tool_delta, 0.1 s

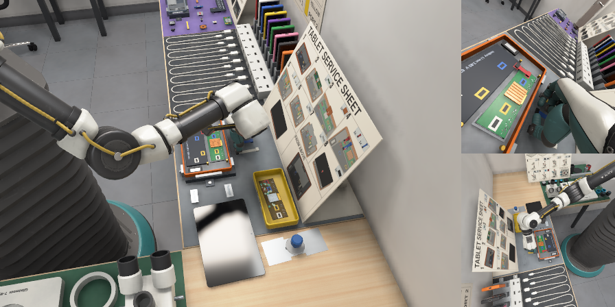R 0 781 689, 0 100 0, -21 0 98, 6, tips 18 32 106, 18 62 108, 7 43 74, -10 40 66, -22 39 59. Base. Camera 1541, -1 77 64, 100 2 0

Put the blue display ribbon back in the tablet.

R500500503500500499499t500500500i500500500m500500500r500500500l500500500
